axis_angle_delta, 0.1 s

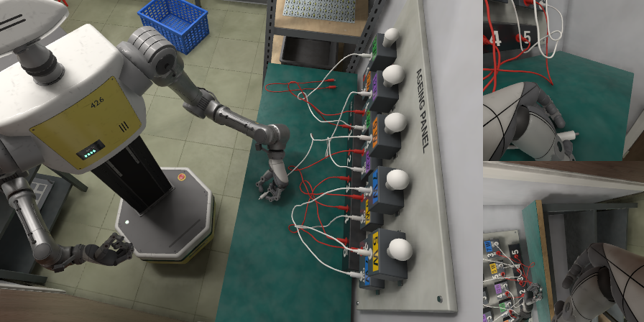R 265 -159 867, 14 94 32, 70 13 -70, 10, tips 17 32 122, 18 70 123, 7 47 80, -11 43 71. L 458 302 811, -5 -67 -74, -100 8 0, 11, tips 17 -31 122, 18 -70 124, 7 -47 80, -11 -44 71. Base. Camera 693 -6 1868, -34 29 -90, 69 72 -2

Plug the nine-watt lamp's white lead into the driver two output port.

right position: 0.0 0.0 0.0; thumb: 0.0 0.0 0.0; index: 0.0 0.0 0.0; middle: 0.0 0.0 0.0; ring: 0.0 0.1 0.0
left position: 0.0 0.0 -0.8; rotation: 0.62 -0.43 0.65 0.1; gripper: 1.1; thumb: 0.0 0.0 0.0; index: 0.0 0.0 0.0; middle: 0.0 0.0 -0.1; ring: 0.0 0.0 0.0
base: 0.0 0.0 0.0
